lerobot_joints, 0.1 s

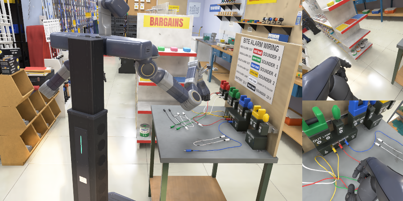R joints 53 57 -56 85 27 -109 134, 541 -406 150, 51 18 -84, -43 -80 -43, 8, tips 17 30 106, 18 64 108, 7 43 74, -10 40 66, -21 39 60. L joints 100 46 -77 131 55 -86 30, 375 287 181, 4 -26 -97, -98 -17 0, 72, tips 15 12 123, 15 -106 124, 6 -44 74, -10 -40 66, -21 -39 59. Torso joints 627. Base. Camera -1003 -763 661, 85 40 -33, 44 -90 5
{"right_j1.pos": 53.1, "right_j2.pos": 56.6, "right_j3.pos": -56.3, "right_j4.pos": 84.8, "right_j5.pos": 27.3, "right_j6.pos": -108.5, "right_j7.pos": 133.6, "right_grip.pos": 8, "right_thumb_x.pos": 17.5, "right_thumb_y.pos": 30.5, "right_thumb_z.pos": 106.4, "right_index_x.pos": 17.6, "right_index_y.pos": 63.5, "right_index_z.pos": 107.9, "right_middle_x.pos": 6.6, "right_middle_y.pos": 43.3, "right_middle_z.pos": 73.7, "right_ring_x.pos": -9.8, "right_ring_y.pos": 40.2, "right_ring_z.pos": 65.8, "right_little_x.pos": -21.4, "right_little_y.pos": 39.1, "right_little_z.pos": 59.6, "left_j1.pos": 100.1, "left_j2.pos": 46.2, "left_j3.pos": -77.1, "left_j4.pos": 131.0, "left_j5.pos": 55.0, "left_j6.pos": -85.7, "left_j7.pos": 29.6, "left_grip.pos": 75, "left_thumb_x.pos": 15.1, "left_thumb_y.pos": 12.3, "left_thumb_z.pos": 123.0, "left_index_x.pos": 15.5, "left_index_y.pos": -105.5, "left_index_z.pos": 123.8, "left_middle_x.pos": 6.1, "left_middle_y.pos": -43.8, "left_middle_z.pos": 74.2, "left_ring_x.pos": -10.0, "left_ring_y.pos": -40.0, "left_ring_z.pos": 66.3, "left_little_x.pos": -21.0, "left_little_y.pos": -38.5, "left_little_z.pos": 59.3, "t1.pos": 627.5, "forward.pos": 0.0, "left.pos": 0.0, "turn_left.pos": 0.0}

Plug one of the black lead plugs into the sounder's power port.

{"right_j1.pos": 53.2, "right_j2.pos": 54.4, "right_j3.pos": -60.0, "right_j4.pos": 88.5, "right_j5.pos": 25.1, "right_j6.pos": -107.1, "right_j7.pos": 130.4, "right_grip.pos": 9, "right_thumb_x.pos": 17.6, "right_thumb_y.pos": 30.4, "right_thumb_z.pos": 106.4, "right_index_x.pos": 17.5, "right_index_y.pos": 63.3, "right_index_z.pos": 107.9, "right_middle_x.pos": 6.6, "right_middle_y.pos": 44.3, "right_middle_z.pos": 73.0, "right_ring_x.pos": -9.9, "right_ring_y.pos": 40.2, "right_ring_z.pos": 65.8, "right_little_x.pos": -21.2, "right_little_y.pos": 39.1, "right_little_z.pos": 59.7, "left_j1.pos": 100.1, "left_j2.pos": 46.2, "left_j3.pos": -77.1, "left_j4.pos": 131.0, "left_j5.pos": 55.0, "left_j6.pos": -85.7, "left_j7.pos": 29.6, "left_grip.pos": 75, "left_thumb_x.pos": 15.1, "left_thumb_y.pos": 12.0, "left_thumb_z.pos": 123.1, "left_index_x.pos": 15.7, "left_index_y.pos": -105.7, "left_index_z.pos": 124.2, "left_middle_x.pos": 6.1, "left_middle_y.pos": -43.8, "left_middle_z.pos": 74.1, "left_ring_x.pos": -10.0, "left_ring_y.pos": -40.1, "left_ring_z.pos": 66.0, "left_little_x.pos": -21.5, "left_little_y.pos": -38.4, "left_little_z.pos": 59.8, "t1.pos": 627.5, "forward.pos": 0.2, "left.pos": 0.0, "turn_left.pos": 0.0}
